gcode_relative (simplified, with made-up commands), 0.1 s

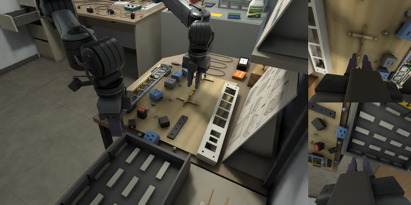R 302 -363 134, 0 0 -100, 50 -87 0, 21. L 367 34 64, 0 -1 -100, -100 0 0, 21. Base. Camera 594 -638 531, -41 66 -63, 86 51 -3

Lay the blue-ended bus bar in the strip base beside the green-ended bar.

G4 P0
